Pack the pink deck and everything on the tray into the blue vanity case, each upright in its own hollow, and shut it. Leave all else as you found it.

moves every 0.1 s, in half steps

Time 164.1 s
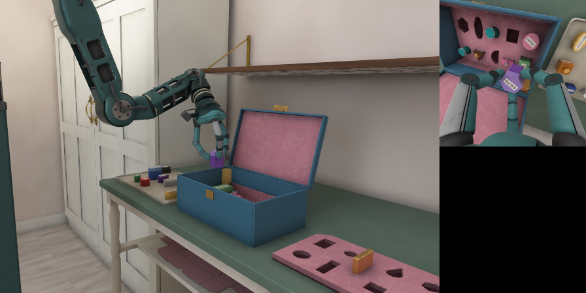C509 R501545491522596485472521594034t500475652i522512652m478513652e432512479

R542520424497536505500
R543520422497534505500
R543520418498534503500
R545522412497530500500
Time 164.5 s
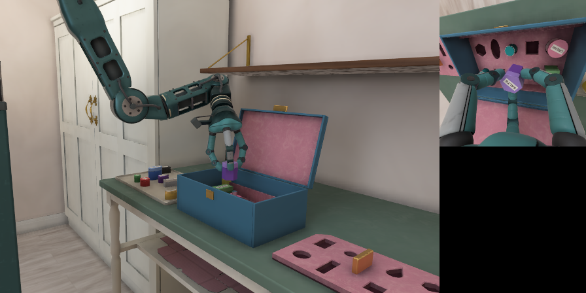C509 R509548476514597479493522597034t500475652i522512652m478513652e442509476

R548524409497526500500
R548524409497520498500
R546524410497518498500
R542532420497514498500
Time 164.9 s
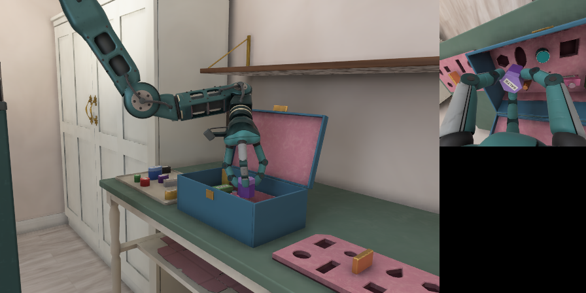C509 R520555453510596475513523596034t500475652i522512652m478513652e452505471

R536540432500510497500
R523546457
R509544480498502499500
R501526496
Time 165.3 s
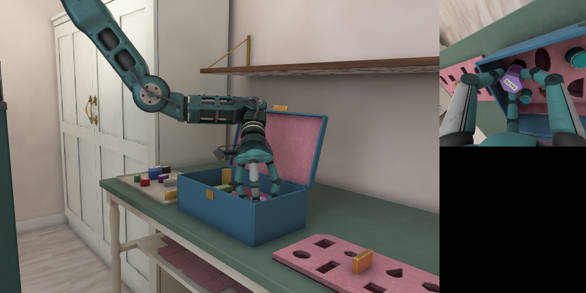C509 R525563443509596475518523596034t500475652i522512652m478513652e459501467

R500508500
Rt500507498i491495497m508495497
hold
Rt500507497
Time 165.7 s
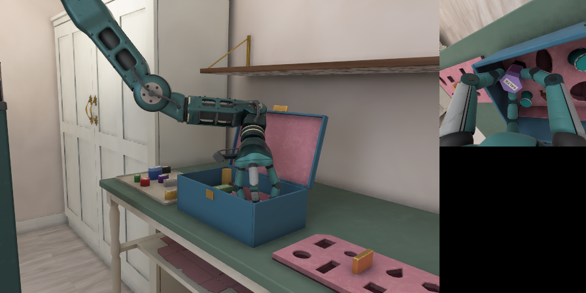C509 R526565443509596474518524595034t500475652i522512652m477513652e459501467

R500504503502502501500
R500508503500504503500
R502510501499504504500
R500510500
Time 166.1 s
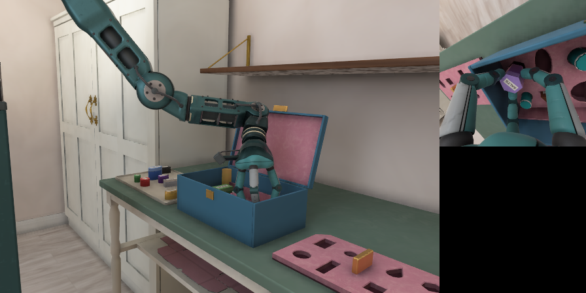C509 R526567443507596474519524595034t500475652i522512653m477513652e461499468

R500510500
R497512500
R499514502
R500516500
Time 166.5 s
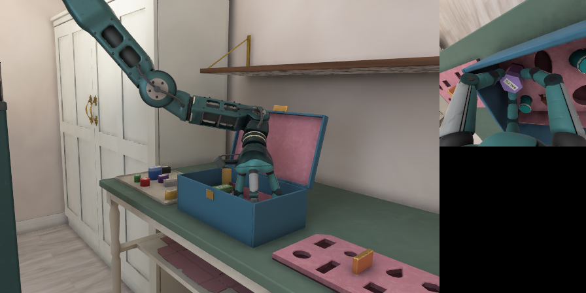C509 R525569443506596474520524595034t500475652i522512653m477513652e463498468

R500516500
R500514500
hold
R500502500
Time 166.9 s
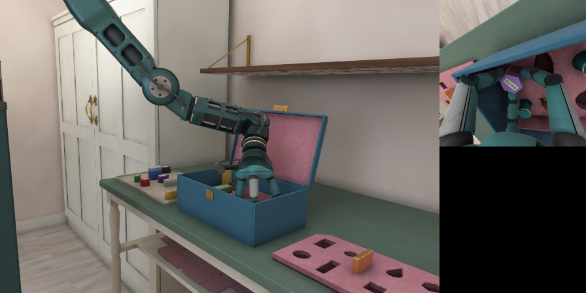C509 R526572443507596474520524595034t500475652i522512653m477513652e464497468

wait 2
R500500500t500505498i493497497m507496497
R500502500t500502499i498499499m502499499
R500500500t500499500i501500500m499500500
R500494500t500499500i501501500m499501500
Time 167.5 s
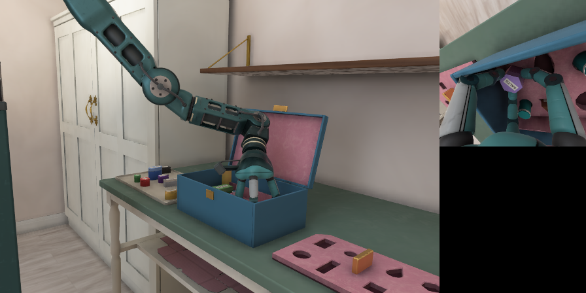C509 R526573443506596474519524595036t500474652i522513653m477514652e464497468

R499480502t500498500i502501500m498501500
R497464508500498500500t500498500i502501500m498501500
R490452527500492503500t500498500
R480446549501486506500t500498500i502501500
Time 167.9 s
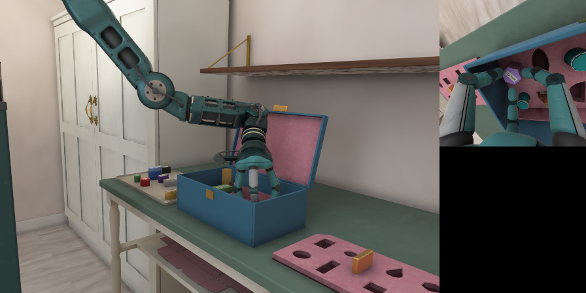C509 R525566446507596474517524596040t500472652i524514653m475515652e460500469

R473456566503476507500
R469470578503468510500
R470478577505464511500
R473482569505464511500
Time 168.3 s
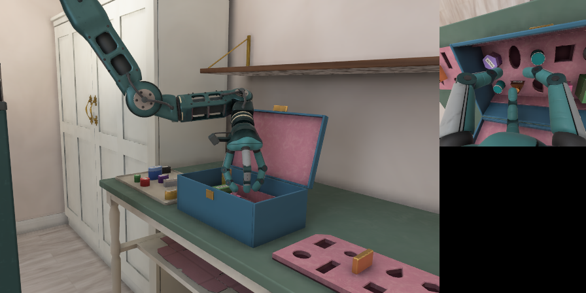C509 R519558461506597478494523597042t500471652i526515653m474515652e451506473

R476486561505464511500
R478486558506464509500
R480484557504464508500
R478486555504464508500
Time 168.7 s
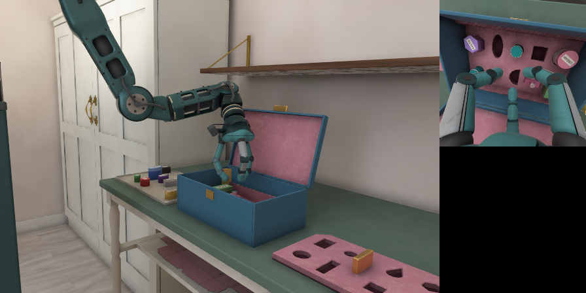C509 R513555474505598482467518593042t500471652i526515653m474515652e444508476

R479486554504464508500
R480486552504464508500
R482486553507464507500
R480488552507464507500
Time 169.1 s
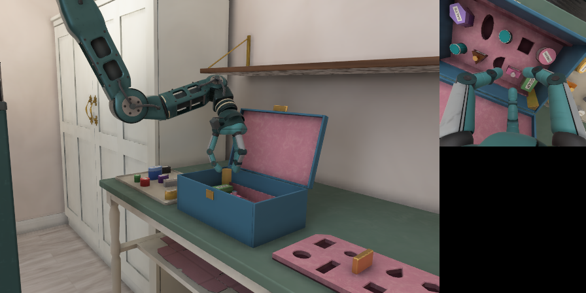C509 R510552485504599486445514582042t500471652i526515653m474515652e440510478

R479488551505464506500
R480486552505464506500
R479486554507464505500
R481486555507464505500
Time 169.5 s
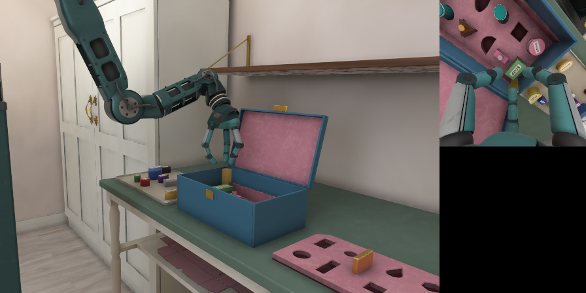C509 R504549498502600491422507562042t500471652i526515653m474515652e436511479

R480486557505464503500
R477484560505464503500
R474484565507464505500
R473488569507464505500
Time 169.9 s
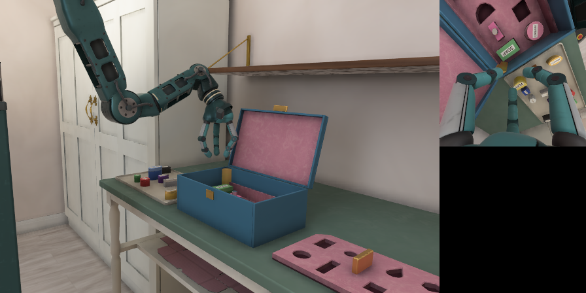C509 R500546509501600494409504542042t500471652i526515653m474515652e434511482

R471506575506466502500
R471532575506470502500
R477562560506478502500
R484582540503486502500
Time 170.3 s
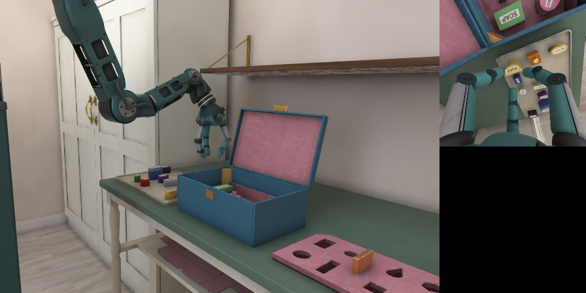C509 R494552527500600499402500518042t500471652i526515653m474515652e432511484

R492580521
R496564509
R499536502501500498500
hold
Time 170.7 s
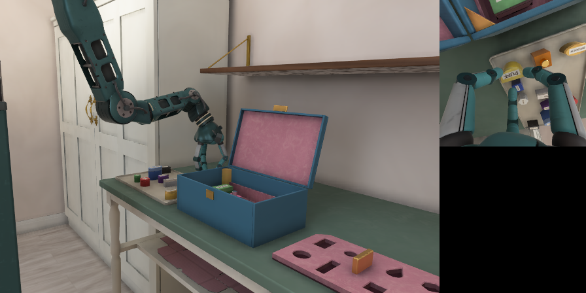C509 R492565529499600499401499515042t500471652i526515653m474515652e430511484

hold
hold
hold
R500508500t500499500
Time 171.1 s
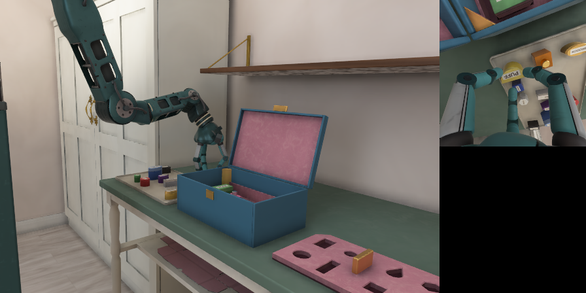C509 R492565530500600500401500515042t500471652i526515653m474515652e430511484

R500518500502502501500
R498524499
R501526498501500498500
R500524500
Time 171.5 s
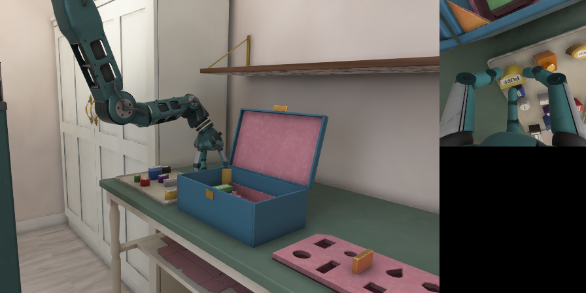C509 R492570529500600500401500515043t500470652i526515653m474515652e430512484

R500518500
R500510500
hold
hold
Rt500502500i497498500m502499500
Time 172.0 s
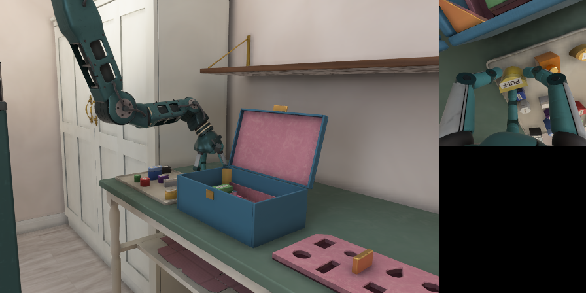C509 R492573529500600500401500515043t500470652i526515653m474515652e430512484

Rt500504500i495497500m504498500
Rt500504500
Rt500504500i495497499m504498500
Rt500504500i495497499m504498500
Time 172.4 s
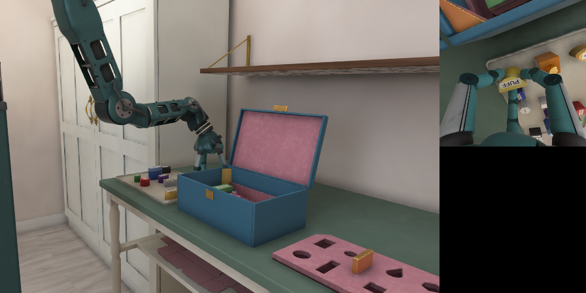C509 R492573529500600500401500515033t500475652i521512653m478513652e430512484

Rt500504500i495497500m504498500
Rt500504500i500500501m501499500
Rt500502499i497498498m504498498
Rt500505497i492496495m508495496
